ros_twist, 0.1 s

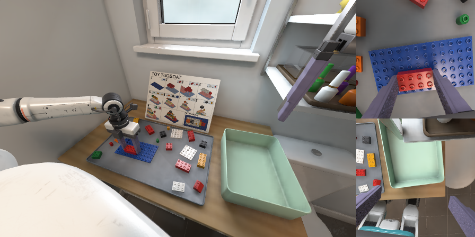R 426 -112 358, 0 0 -100, 0 -100 0, 128. L 320 417 30, 0 0 -100, 26 -97 0, 62. Base. Head 31 40. Camera 143 44 512, 65 40 -64, 52 -85 0

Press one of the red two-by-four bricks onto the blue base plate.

right_twist: {linear: {x: 0.000, y: 0.000, z: 0.000}, angular: {x: 0.00, y: 0.00, z: 0.00}}
right_gripper: {position: 0.128}
left_twist: {linear: {x: 0.000, y: 0.000, z: 0.000}, angular: {x: 0.00, y: 0.00, z: 0.00}}
left_gripper: {position: 0.077}
cmd_vel: {linear: {x: 0.000, y: 0.000}, angular: {z: 0.00}}
head: {pan: 0.00, tilt: 0.00}
